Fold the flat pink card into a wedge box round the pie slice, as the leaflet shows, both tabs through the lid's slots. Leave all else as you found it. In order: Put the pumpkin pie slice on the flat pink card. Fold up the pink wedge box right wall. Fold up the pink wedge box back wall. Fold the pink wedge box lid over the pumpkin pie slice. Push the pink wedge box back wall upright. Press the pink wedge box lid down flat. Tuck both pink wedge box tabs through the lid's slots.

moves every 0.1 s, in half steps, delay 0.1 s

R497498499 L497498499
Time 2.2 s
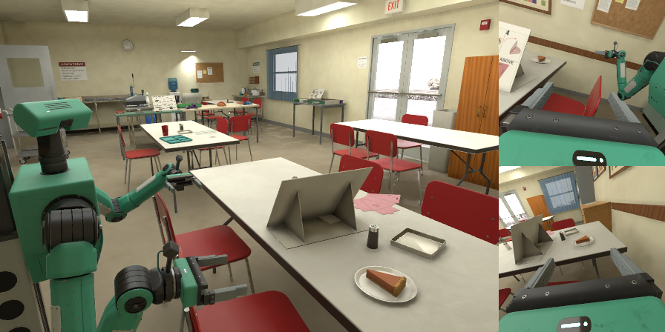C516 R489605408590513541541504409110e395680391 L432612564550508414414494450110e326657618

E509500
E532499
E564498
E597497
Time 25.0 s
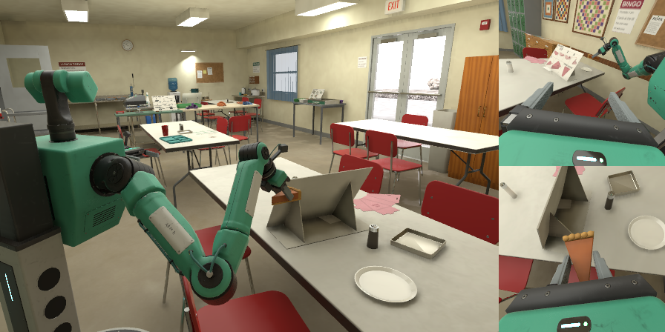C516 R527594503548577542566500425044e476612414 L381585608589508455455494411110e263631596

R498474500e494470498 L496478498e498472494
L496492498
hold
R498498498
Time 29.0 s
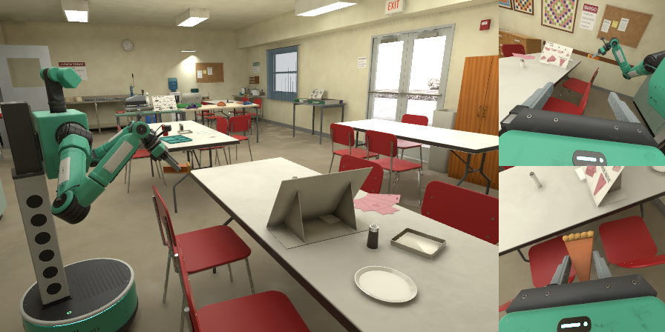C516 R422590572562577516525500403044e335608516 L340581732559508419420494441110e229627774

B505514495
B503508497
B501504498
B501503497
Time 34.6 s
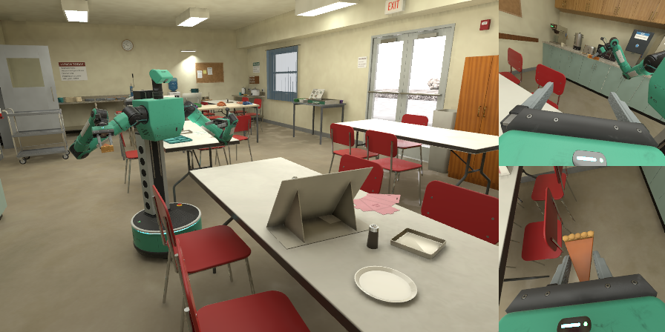C516 R299590686531577444413500451044e223608756 L432581806437508423422494563110e445627925

B507531490
B508535489
B509539488
B511543486
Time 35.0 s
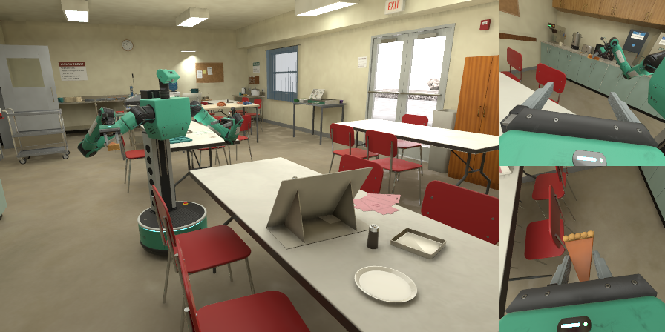C516 R305590696529577443411500454044e231608769 L443581812435508425424494565110e459627930

B512547485
B512551484
B513554483
B514557482
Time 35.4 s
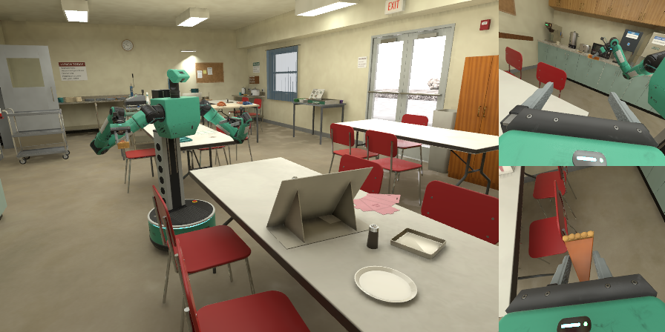C516 R314590711527577442409500459044e244608787 L458581820431508428428494569110e480627937

B515560481
B515562480
B516564479
B516567479
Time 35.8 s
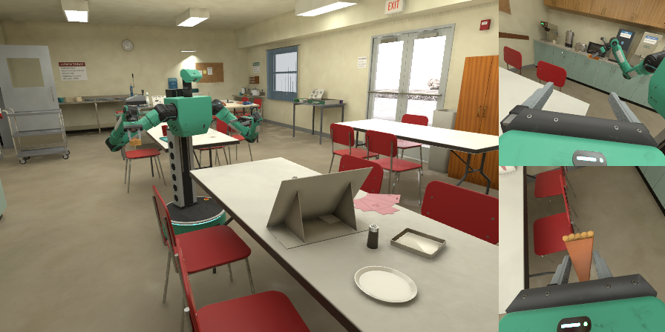C516 R327590728523577440407500464044e262608808 L477581828427508432432494573110e507627944

B517569478
B518570478
B518571478
B518572477
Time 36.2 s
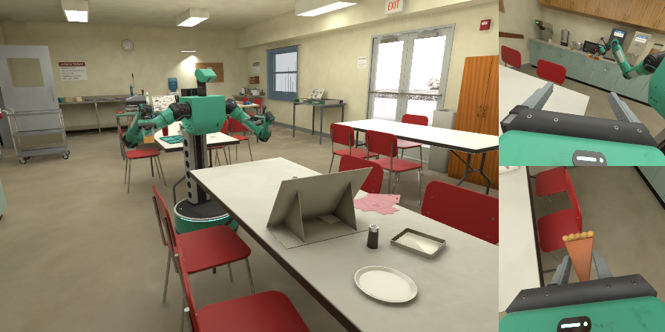C516 R344590747519577439404500471044e284608831 L500581837422508437437494577110e537627950

B518572477
B518572477
B518572477
B518572477
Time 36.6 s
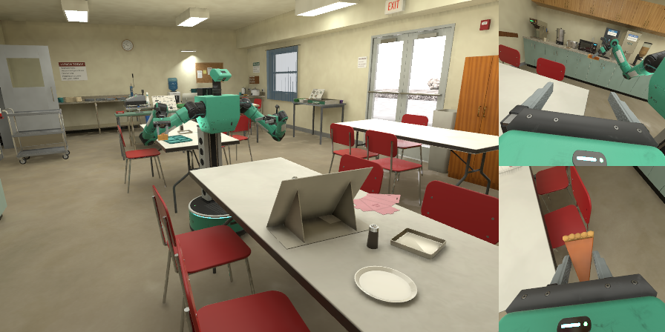C516 R363590767514577438402500478044e307608853 L526581844418508444443494582110e568627953

B517571477
B517570478
B517568478
B517566479
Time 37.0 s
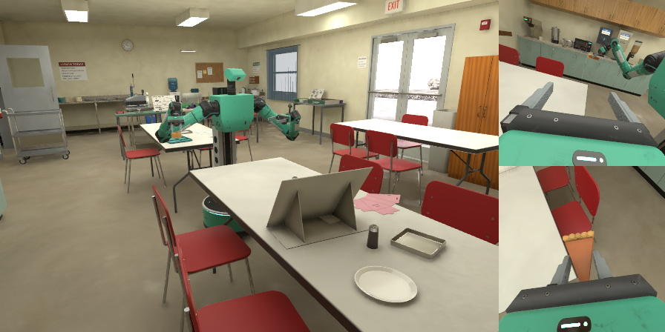C516 R379590781510577437401500484044e332608873 L547581849414508449448494585110e599627955

B516564480
B515563480
B515560481
B514557482
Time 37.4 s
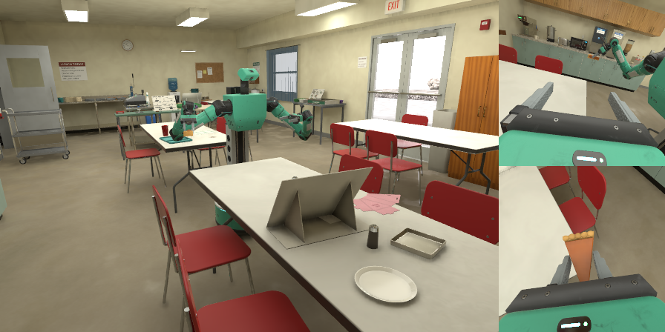C516 R397590795506577436400500490044e355608890 L568581852411508454454494588110e627627955

B513554483
B512551484
B512547485
B511543486
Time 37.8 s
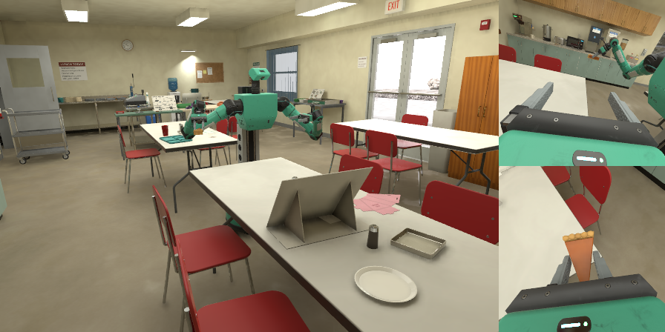C516 R412590805503577436400500495044e375608902 L585581854409508459458494591110e649627954

B509539487
L498498501 B508535489
B507531490
B506526492
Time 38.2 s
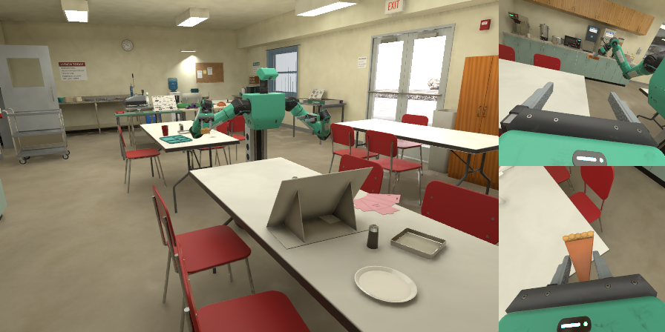C516 R422590812501577436400500499044e389608910 L597581854408508462461494592110e665627952

B505522493
B504517495
B503512496
B502508497
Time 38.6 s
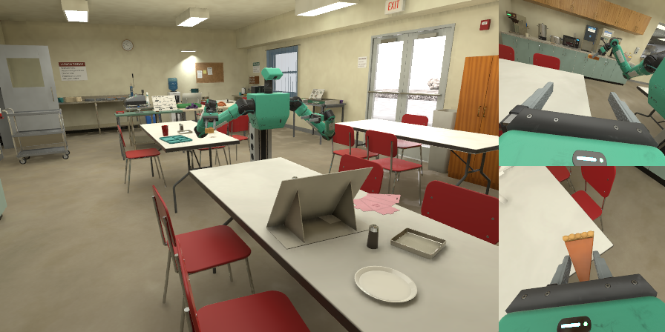C516 R428590815500577436400500500044e396608913 L604581854407508463463494593110e672627951

hold
B501503498
B501507496
B502512492
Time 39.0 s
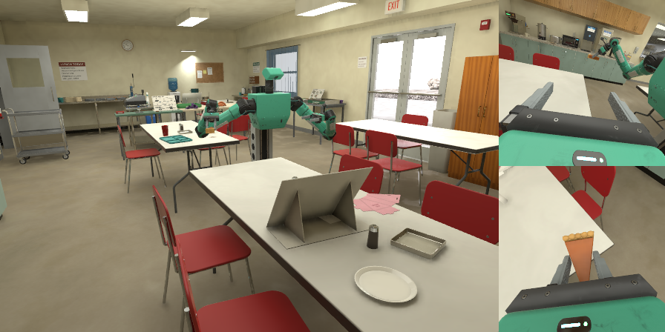C516 R428590816499577436400500501044e397608915 L604581854407508464464494593110e675627950

B504517489
B505523486
B506528482
B507532479
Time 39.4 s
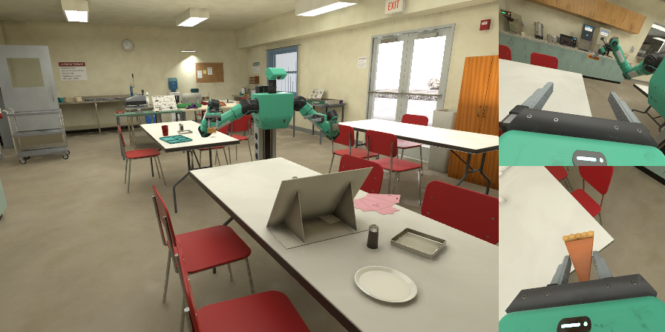C516 R432590822497577436400500506044e405608922 L610581853406508468468494594110e684627946

B508536476
B508541473
B509545471
B511549469
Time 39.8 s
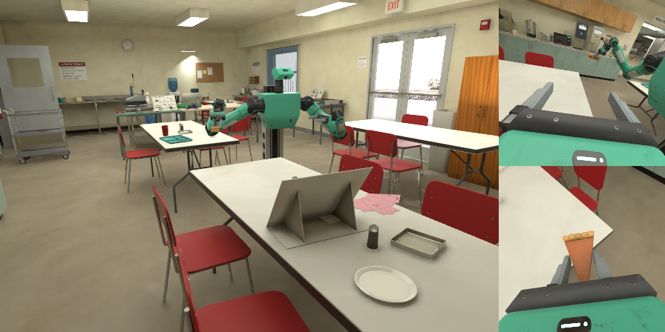C516 R439590834492577437401500514044e420608936 L618581850403508476475494597110e700627937

B512553466
B513557463
B514559461
B514562460
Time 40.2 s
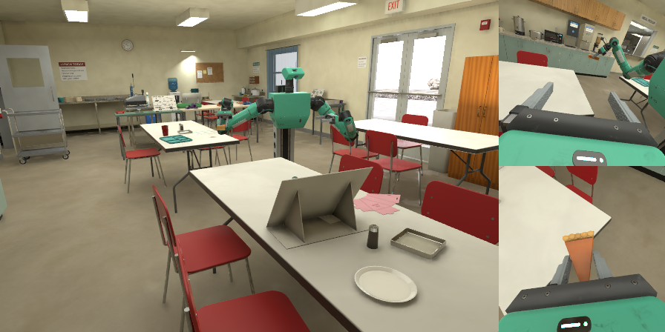C516 R450590849484577438403500524044e443608952 L630581845401508487486494599110e721627922

B514565458
B515567456
B516568455
B517570455
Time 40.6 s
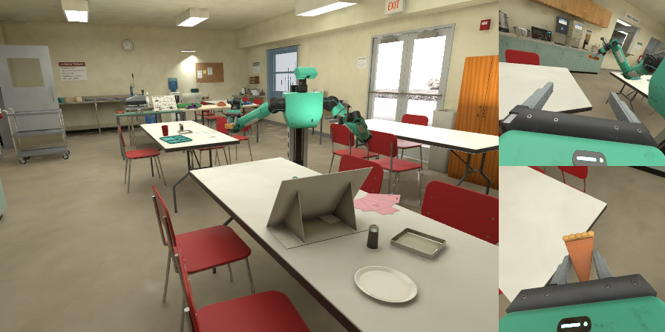C516 R465590865476577440407500537044e472608969 L643581838400508500499494600110e743627902

B517571454
B517572453
B517572453
B517572453
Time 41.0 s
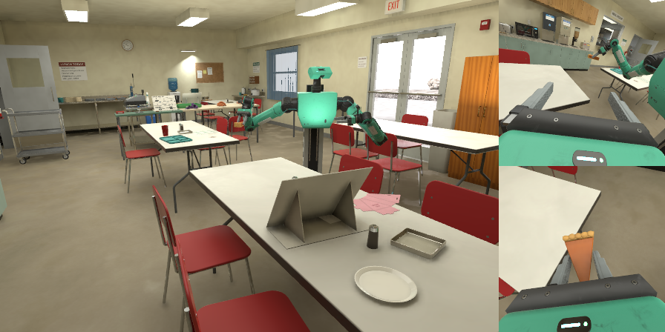C516 R484590880468577444413500550044e505608981 L657581827401508514514494599110e765627877

B516571453
B516571454
B517570455
B516569455
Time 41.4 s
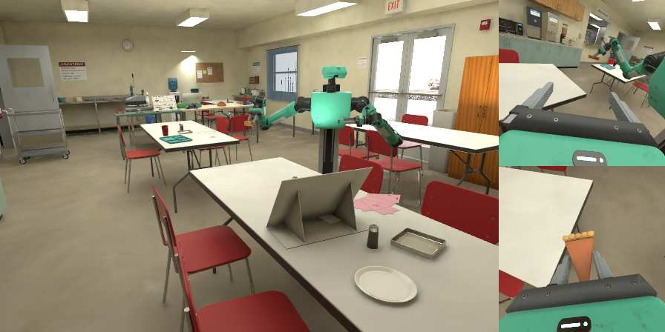C516 R505590892461577449421500562044e540608989 L668581816404508528528494596110e782627849

B515567456
B515565458
B515562460
B513559462
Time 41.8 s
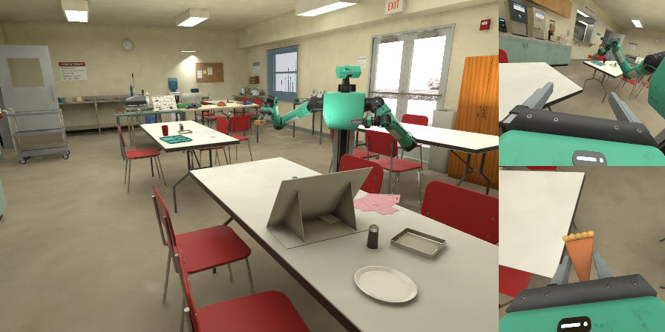C516 R525590900454577455430500571044e573608992 L677581803409508540540494592110e794627822

B512556463
B512553465
B511549468
B510545471
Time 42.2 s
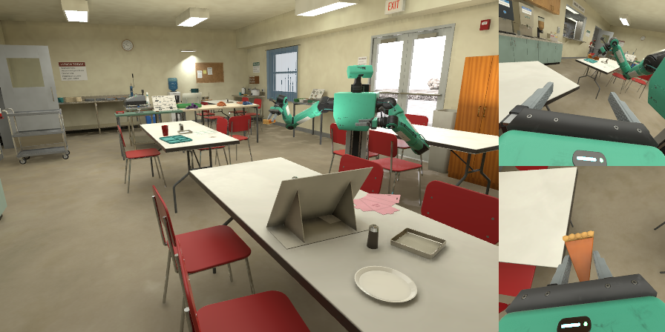C516 R545590906449577461439500579044e600608992 L684581791414508551550494586110e802627799

B509541474
B508537476
B507532479
B506527482
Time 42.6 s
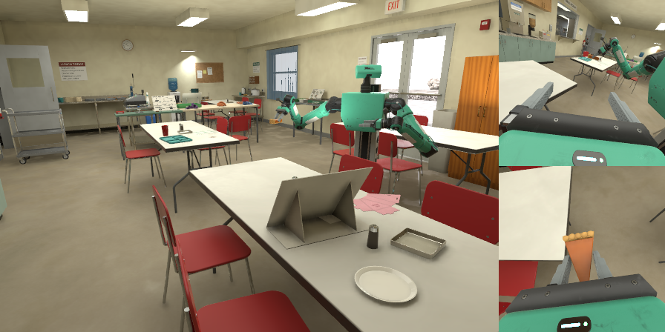C516 R555590907447577464444500583044e618608990 L687581785417508556556494583110e805627782

B504523485
B503518489
B503512492
B502507495
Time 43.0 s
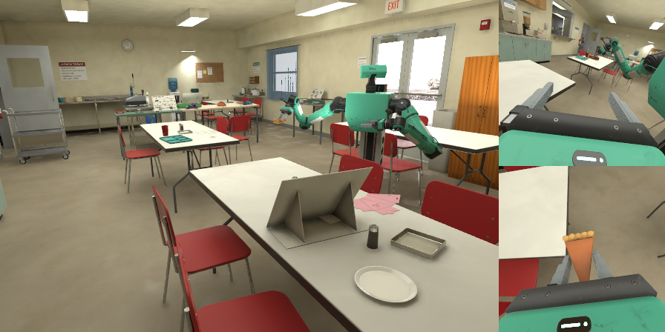C516 R561590908446577466447500585044e627608988 L689581781420508559559494581110e807627774

B501504498
B501506498
B504513496
B507521493
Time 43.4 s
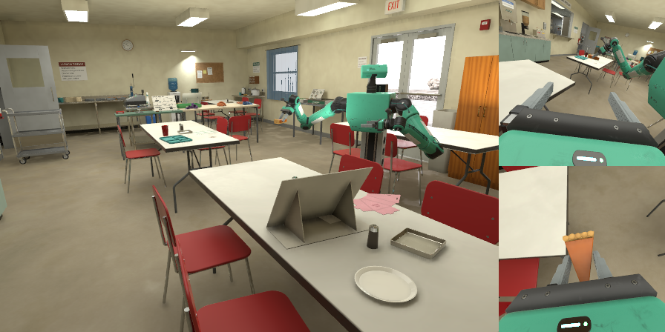C516 R563590908446577466448501585044e630608986 L689581779420508560559494580110e808627771

B510530491
B512538488
B515544485
B517549483
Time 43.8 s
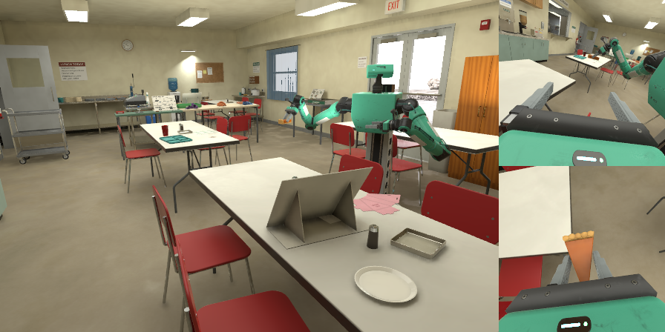C516 R573590900444577468451500587044e643608977 L695581767422508562562494578110e813627755

B518555482
B519559481
B521563480
B522565479
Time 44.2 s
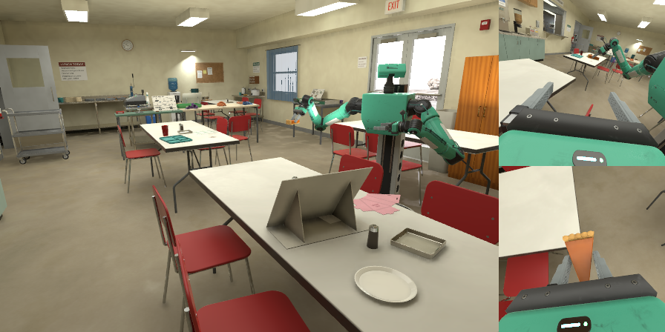C516 R589590888443577472456500590044e663608960 L703581748426508567567494574110e820627729

B522566478
B522566478
B522565479
B521562480
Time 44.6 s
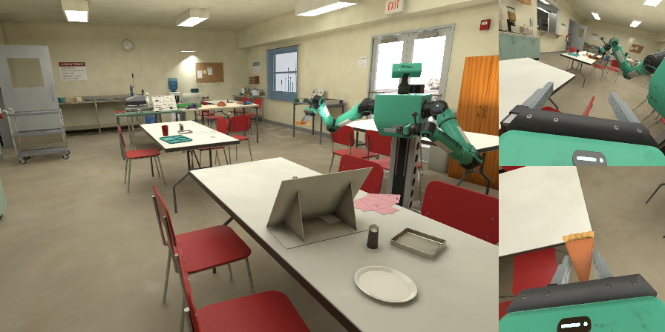C516 R607590873441577476462500592044e685608941 L710581726431508572571494570110e826627699

B520559480
B519555482
B517549484
B514543486
